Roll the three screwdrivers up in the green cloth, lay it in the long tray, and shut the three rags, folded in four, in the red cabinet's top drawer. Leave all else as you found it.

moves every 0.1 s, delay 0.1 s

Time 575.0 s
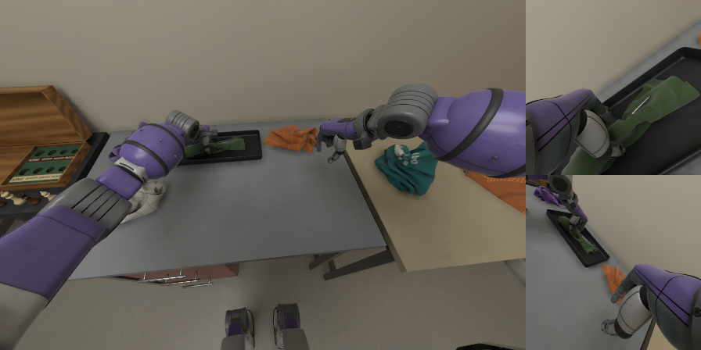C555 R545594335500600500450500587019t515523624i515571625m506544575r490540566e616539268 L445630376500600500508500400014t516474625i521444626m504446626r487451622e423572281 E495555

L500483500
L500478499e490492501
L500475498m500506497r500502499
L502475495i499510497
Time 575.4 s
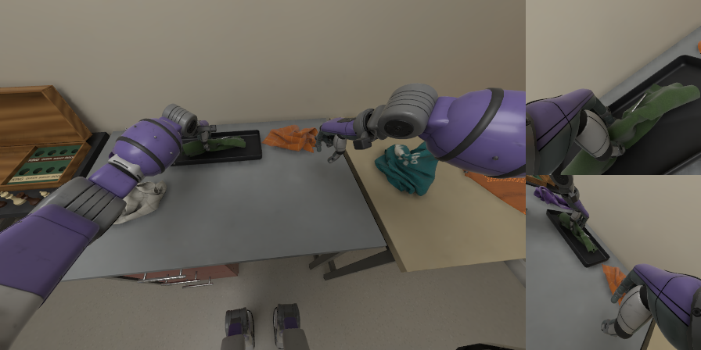C555 R545594335500600500450500587019t515523624i515571625m506544575r490540566e616539268 L445623376500600500508500400014t516474625i521444626m504446627r487452622e420570281 E495555

L505471487
L509470477t501483496
L513477468
L517487462
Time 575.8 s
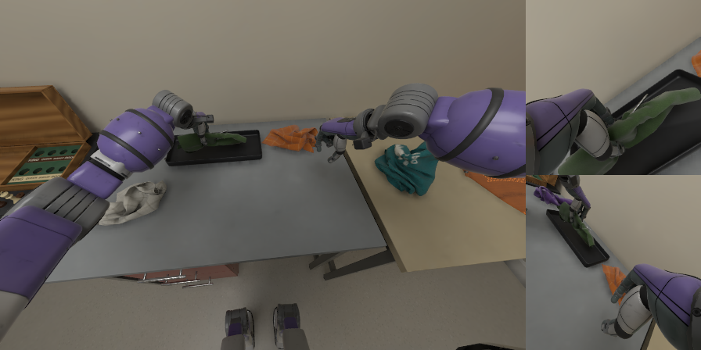C555 R545594335500600500450500587019t515523624i515571625m506544575r490540566e616539268 L447611370500600501508500400013t515473625i521444626m503446626r487452622e415569278 E495555

L522495459m501506497
L526499459i499508497m501503499e493509486
L529502459e497509488
L529503460e500510490
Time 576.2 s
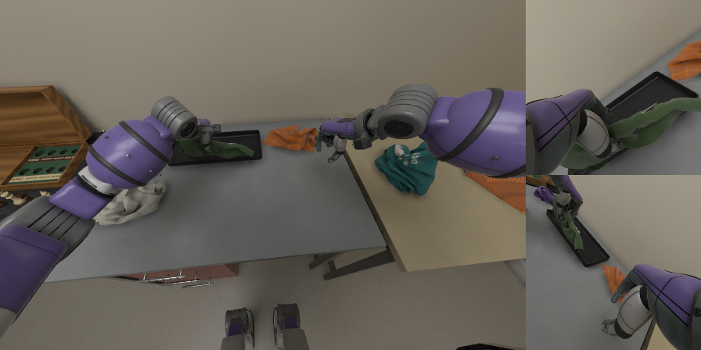C555 R545594335500600500450500587019t515523624i515571625m506544575r490540566e616539268 L455608354500600501508501400001t515466624i521448625m504451624r487452622e410572272 E495555

L526503463t501490497
L522505465m500502499
L518509469
L515514472
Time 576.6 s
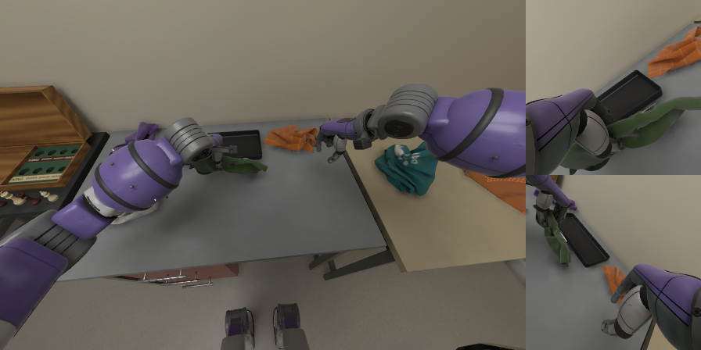C555 R545594335500600500450500587019t515523624i515571625m506544575r490540566e616539268 L466609338500600501508501400001t515466624i521448625m504451624r487452622e410577267 E495555

L513518475
L512520476
L511521476
L508520479
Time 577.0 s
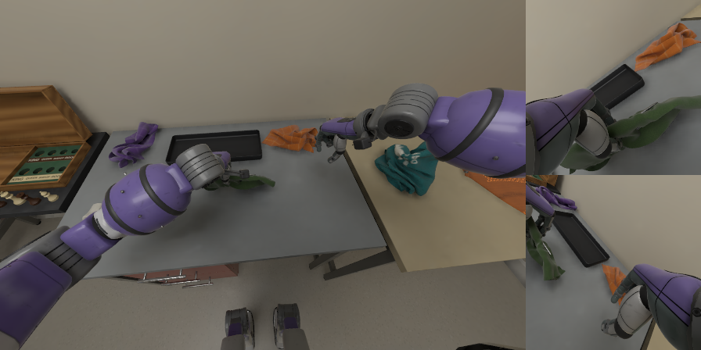C555 R545594335500600500450500587019t515523624i515571625m506544575r490540566e616539268 L472616327500600500508500400001t515466624i521448625m504451624r487452622e411582261 E495555

L507518479e500506489
L506515480
L505513480
L504512480
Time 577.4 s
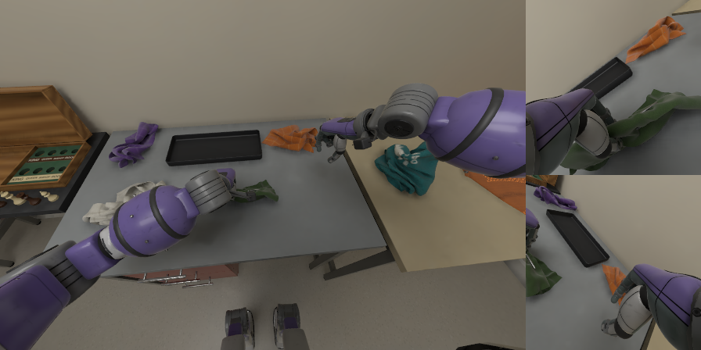C555 R545594335500600500450500587019t515523624i515571625m506544575r490540566e616539268 L475624318500600500508500400001t515466624i521448625m504451624r487452622e411585256 E495555

L503509481
L502508480
L502507478
L502506478
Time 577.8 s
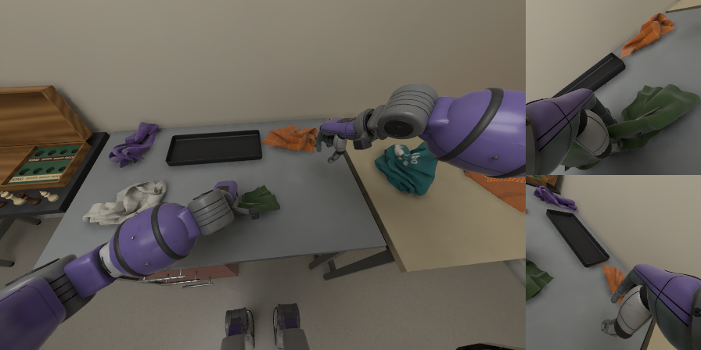C555 R545594335500600500450500587019t515523624i515571625m506544575r490540566e616539268 L476628310500600500508500400002t515466624i521448625m504451624r487453622e411588251 E495555

L502506481
L501507485e498501494
L500506491
L500506495
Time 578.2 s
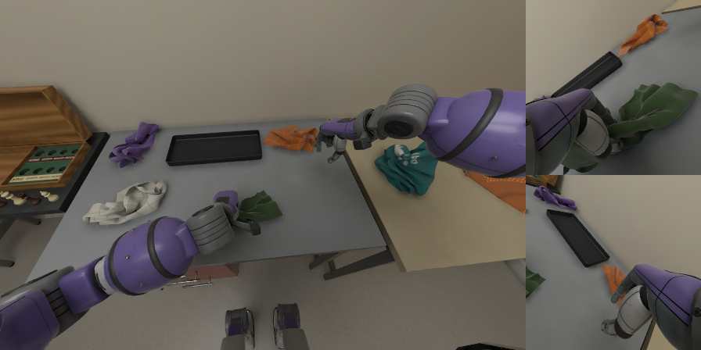C555 R545594335500600500450500587019t515523624i515571625m506544575r490540566e616539268 L477628303500600501508501400002t515467624i521448625m504451623r487453622e410589247 E495555

hold
hold
L499506498
Lm500503500
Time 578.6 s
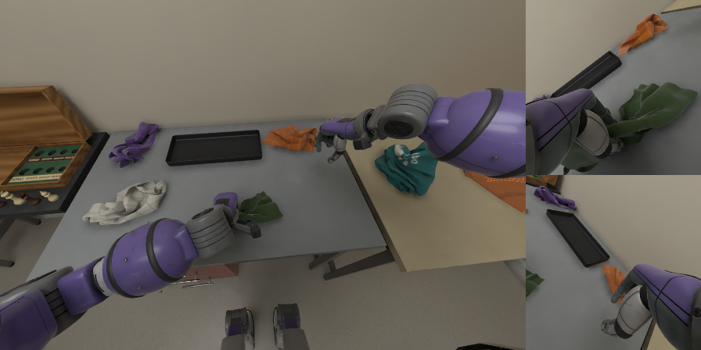C555 R545594335500600500450500587019t515523624i515571625m506544575r490540566e616539268 L477628302500600501508501400002t515467624i521448625m504450624r487453621e410589247 E495555

hold
hold
hold
hold
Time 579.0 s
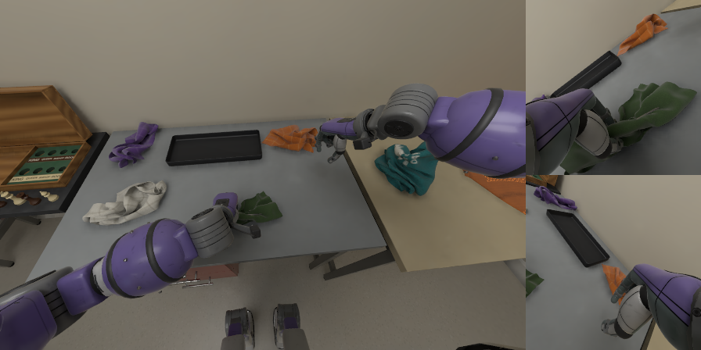C555 R545594335500600500450500587019t515523624i515571625m506544575r490540566e616539268 L477628302500600501508501400003t516467624i521448625m504449625r487453622e409589247 E495555

hold
hold
hold
hold
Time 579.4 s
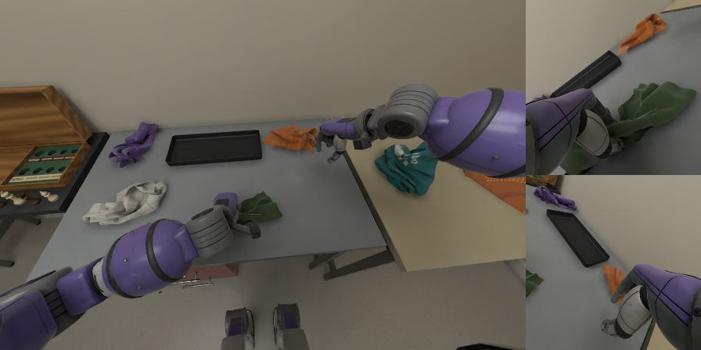C555 R545594335500600500450500587019t515523624i515571625m506544575r490540566e616539268 L477628302501600501508501400003t515466624i521448625m504448626r487453622e409589247 E495555

hold
hold
hold
hold
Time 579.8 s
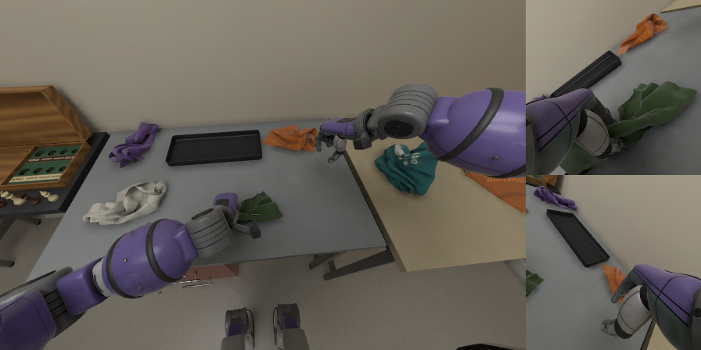C555 R545594335500600500450500587019t515523624i515571625m506544575r490540566e616539268 L477628302501600500508500400003t515467624i521448625m504448626r487453622e409589247 E495555

hold
hold
hold
hold
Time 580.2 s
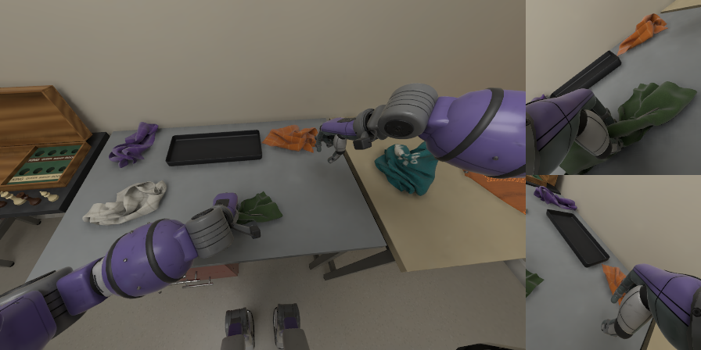C555 R545594335500600500450500587019t515523624i515571625m506544575r490540566e616539268 L477628302501600500508500400003t515466624i521448625m504448626r487453622e409589247 E495555

hold
L500503500
L500501500t500497499i500499500m500498499r499492502
L499499501t500511501i501486501m500486500r499480502
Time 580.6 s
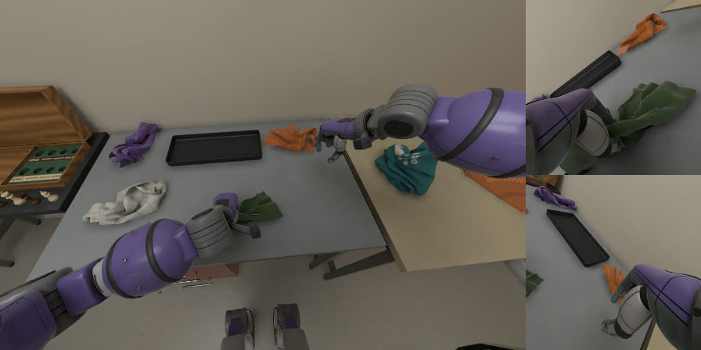C555 R545594335500600500450500587019t515523624i515571625m506544575r490540566e616539268 L477628301500600500508500400003t515466624i521448625m504448626r487453622e409589247 E495555

L499498501t500523501i501469501m500474501r500468501
Lt500524501i500476500m500473500r500472499
L500499501t500514500i500483499r502484498
Lm500491499r501493498
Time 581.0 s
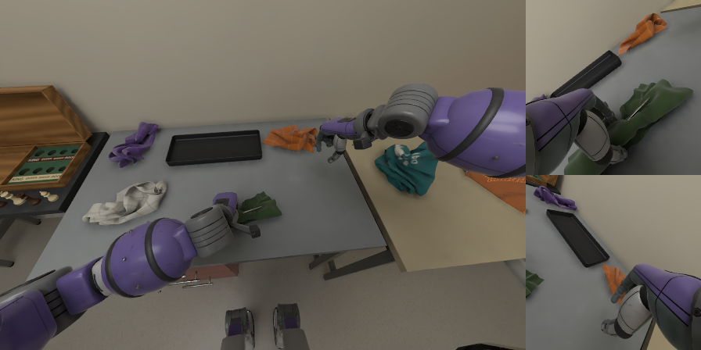C555 R545594335500600500450500587019t515523624i515571625m506544575r490540566e616539268 L477628301500600500508500400047t515486625i521422627m504424626r486422623e409588247 E495555

hold
hold
hold
hold
hold
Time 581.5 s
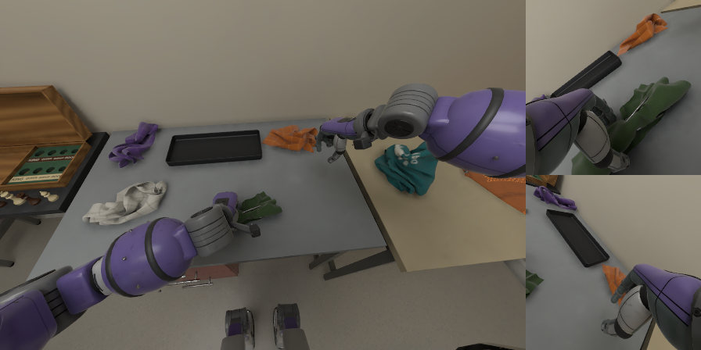C555 R545594335500600500450500587019t515523624i515571625m506544575r490540566e616539268 L477628302500600500508500400060t515491624i521416626m504415625r487415621e409588247 E495555

R495503499500496500500 L500493500500501500500
R490505497500491500500 L499485500500502500500
R485507495500486500500 L497479501500503500500
R483508495500484500500 L496477501500504500500
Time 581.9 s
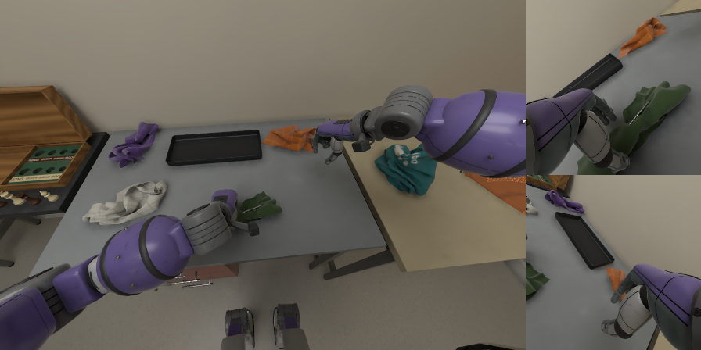C555 R542595335500600500443500582019t515523624i515571625m506544575r490540566e615540269 L477623302500600500506500400060t515491625i521416626m504415625r487415621e409588248 E495555

R483509495500483500500 L495477501500504500500
R484508496500483500500 L494480501500505500500e490489508
R486507496500486500500 L493484501500510501500e485485506
R487506496500490500500 L493488502500514500500e481482501
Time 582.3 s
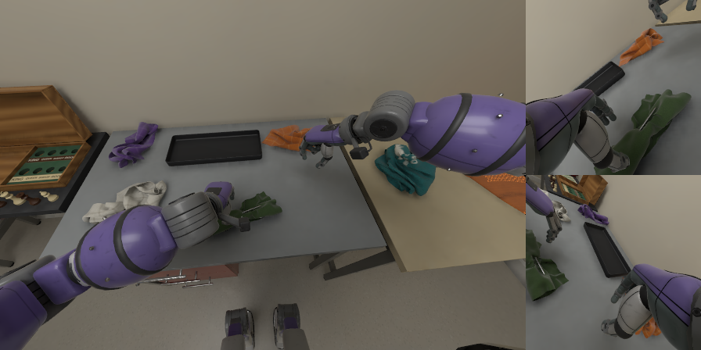C555 R535599332500600500425500566019t515523624i515571625m506544575r490540566e613542272 L475614302500600500499500400060t515491625i521416626m504415625r487415621e406584251 E495555

R487506496500491500500 L491490503500516500500
R488507496500492500500 L490491502499517500500
R489507497500492501500 L488491503499518500500
R489506497500492501500 L487492503500517499500
